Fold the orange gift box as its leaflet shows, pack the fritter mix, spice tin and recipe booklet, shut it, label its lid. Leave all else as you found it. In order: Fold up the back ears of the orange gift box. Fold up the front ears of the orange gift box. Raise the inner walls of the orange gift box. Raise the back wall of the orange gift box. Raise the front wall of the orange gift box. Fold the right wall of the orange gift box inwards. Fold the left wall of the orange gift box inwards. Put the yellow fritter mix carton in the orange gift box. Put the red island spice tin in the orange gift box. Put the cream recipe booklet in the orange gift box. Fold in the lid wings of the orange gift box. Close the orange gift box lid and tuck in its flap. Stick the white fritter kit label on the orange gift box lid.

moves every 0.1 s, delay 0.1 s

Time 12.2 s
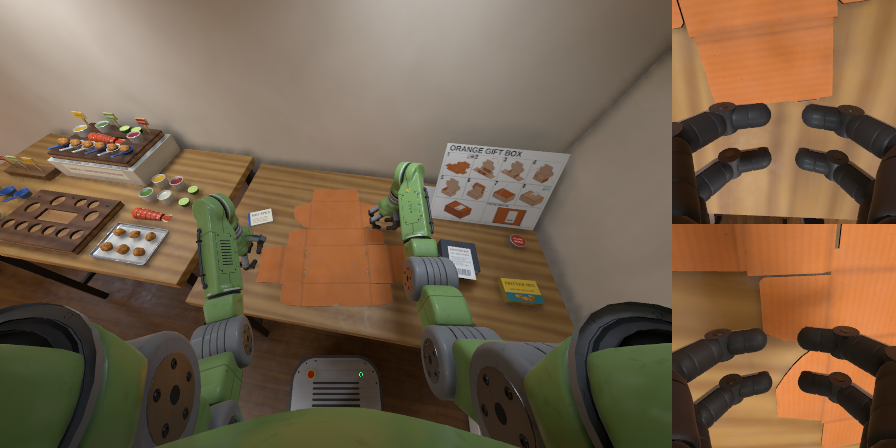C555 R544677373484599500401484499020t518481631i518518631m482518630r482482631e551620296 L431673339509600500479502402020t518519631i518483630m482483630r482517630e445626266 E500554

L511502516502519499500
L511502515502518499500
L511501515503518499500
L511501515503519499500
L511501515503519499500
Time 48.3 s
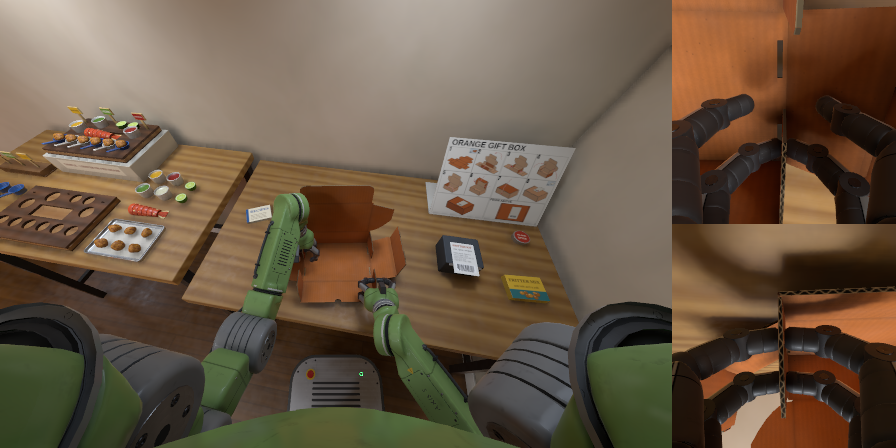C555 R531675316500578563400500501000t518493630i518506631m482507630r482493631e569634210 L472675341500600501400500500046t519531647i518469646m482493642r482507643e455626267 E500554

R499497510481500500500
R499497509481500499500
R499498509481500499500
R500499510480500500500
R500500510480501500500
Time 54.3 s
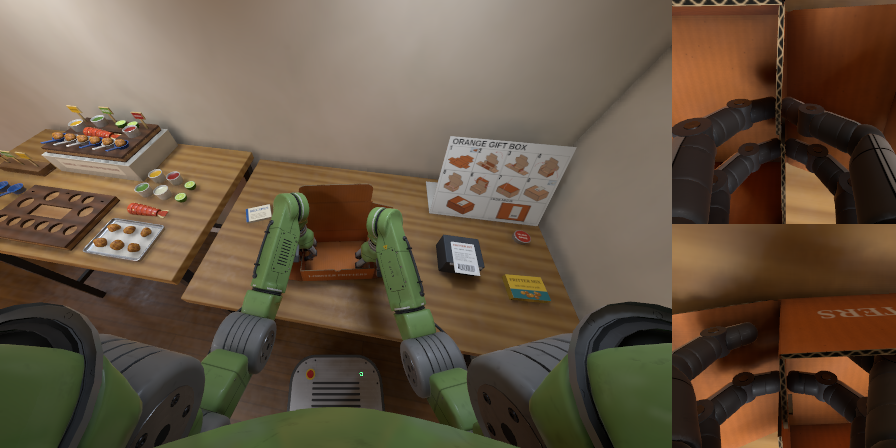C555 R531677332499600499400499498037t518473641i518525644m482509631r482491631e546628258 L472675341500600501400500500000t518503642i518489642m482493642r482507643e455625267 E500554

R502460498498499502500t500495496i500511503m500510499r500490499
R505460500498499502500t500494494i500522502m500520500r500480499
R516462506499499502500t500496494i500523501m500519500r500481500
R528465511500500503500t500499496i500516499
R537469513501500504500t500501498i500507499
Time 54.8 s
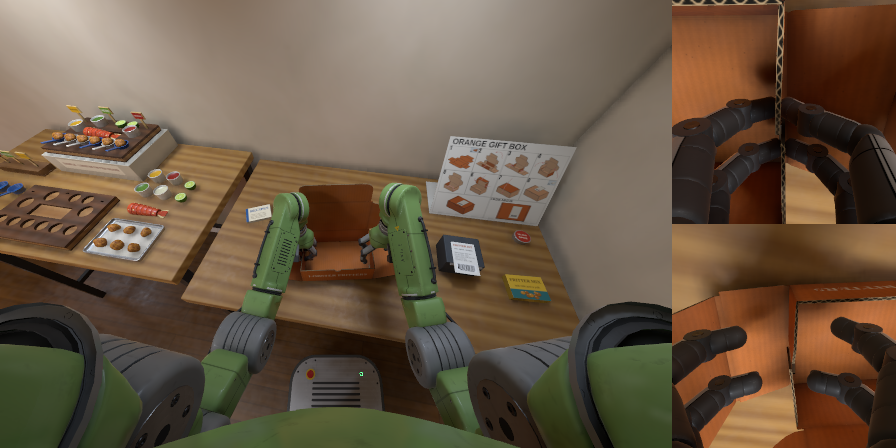C555 R537657334494600498400494497066t518467634i518548648m482528631r482472631e548617262 L472675342500600501400500500000t518503642i518489642m482493642r482507643e456625267 E500554

R542474513501500504500t500502498i500501499
R547486510499500504500t500502498i500499500
R552497506498500504500t500501498i500497500
R552504504497500504500i500496500
R548509502497500505500i500496500
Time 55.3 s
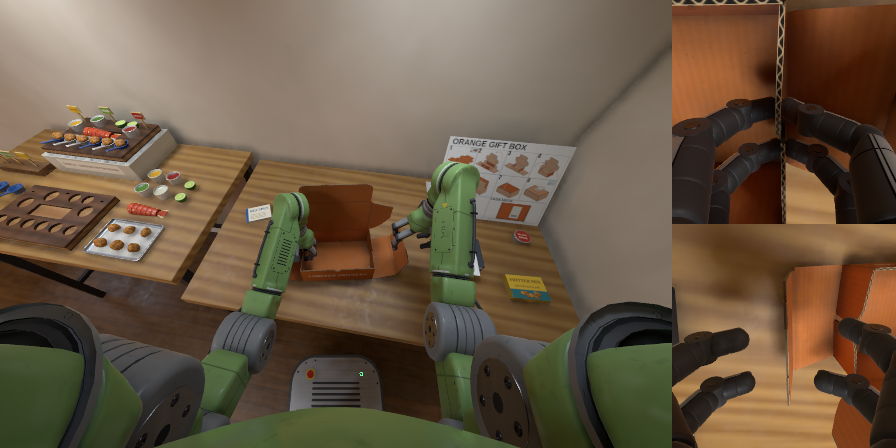C555 R563651339485599496401485498063t518469631i518548647m482530631r482470631e555609269 L472675341500600501400500500000t518503642i518489642m482493642r482507643e455625267 E500554

R531524498497501506500i500496499
R513538494496501507500i500495497
R497542491496501509500i500495496e504520498 Le500500500
R489538490497501511500i500496495
R482530490498502512500i500496494
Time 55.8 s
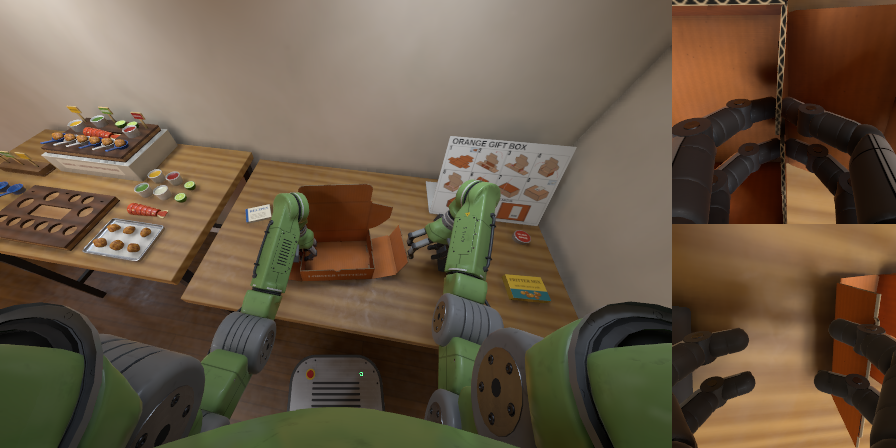C555 R568668336469594489405468500055t518469631i518540643m482530631r482470631e560616271 L471675341500600501400500500000t518503642i518489642m482493642r482507643e455625267 E500554

R477520492498502513500
R473507494498501513500i500499497
R470495497499501514500
R469490498500502515500i500501499
R469489498500502516500
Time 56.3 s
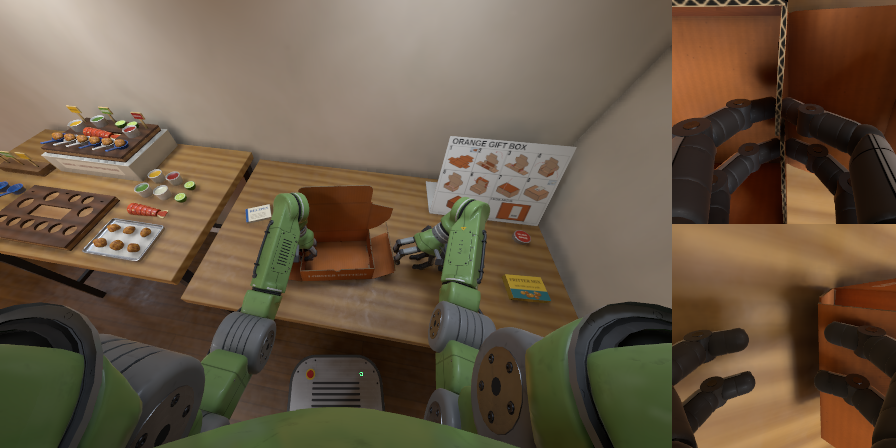C555 R554671333446583488416446504052t518469631i518537638m482530631r482470631e559621269 L472675341500600501400500500000t518502642i518489642m482493642r482507643e455625267 E500554

R468491498500502514500
R468494499501501511500
R469497499502501507500i500503501
R469499499502501502500e491507490
R470499499501500496500i500503502e494500494 Le500505501
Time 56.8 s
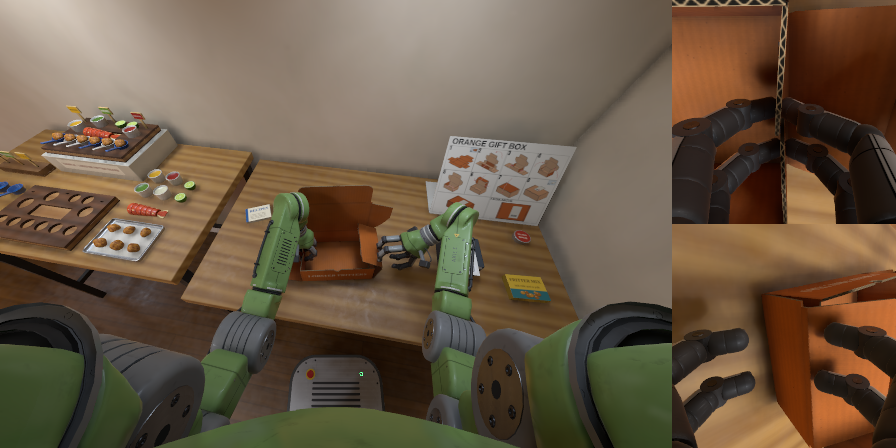C555 R535668333433574491426433504053t518469631i518538637m482530630r482470631e556626265 L471675341500600501400500500000t518502642i518489642m482493642r482507643e455625267 E500554

R471500500501499492500i500503502
R475503501501499491500i500501501
R480506502499499490500i500497498
R489511501497500492500i500495496m500501502
R495515500496500495500i500494494
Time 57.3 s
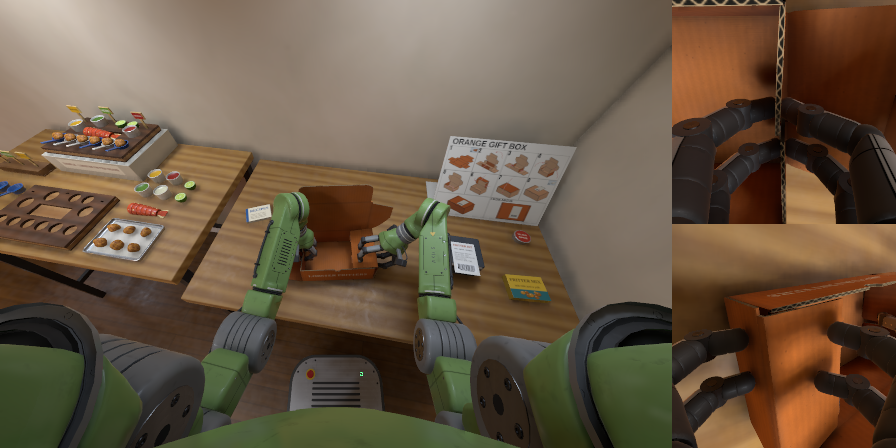C555 R526671334445583489417445504052t518468631i518536636m482531631r482469631e552626264 L472675341500600501400500500000t518502642i518489642m482493642r482507643e455626267 E500554

R498519500495499496500t500499501i500496495m500501501
R499518500495499496500t500500501i500499499m500498499r500501499
R499512500497500497500t500503500i500495501m500493498r500506498
Rm500492498r500506498
Rt500504499i500495500r500506499
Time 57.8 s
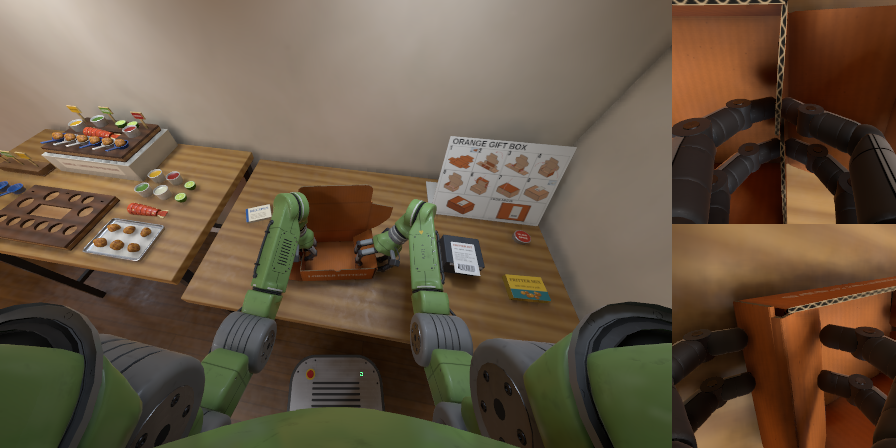C555 R526677334449584484414449506044t518469631i518529634m482532631r482471630e551627267 L472675341500600501400500500000t518502642i518489642m482493642r482507643e456626267 E500554

Rm500492498
hold
Rt500502500
hold
R500500499m500491498
R501501498498500500500
R502502497496500499500
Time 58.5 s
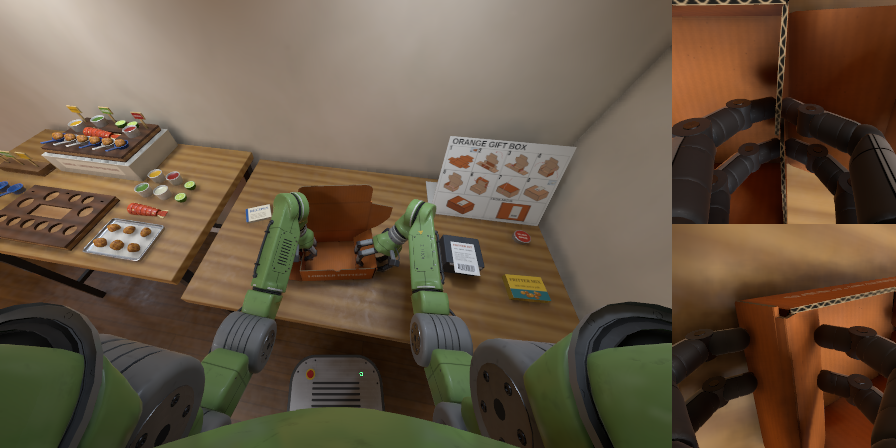C555 R526677334449585483414449506043t518470631i518529634m482532631r482472630e551626268 L472675341500600501400500500000t518502642i518489642m482493642r482507643e455626267 E500554

R503502497496501499500m500491497
R503502496496501499500t500502499i500498499r500505498
R503502496496500500500t500502499i500497500m500491497
R504502497497500500500t500507497i500493494m500486496r500509498
R504502499498500499500i500492493m500486496r500509498
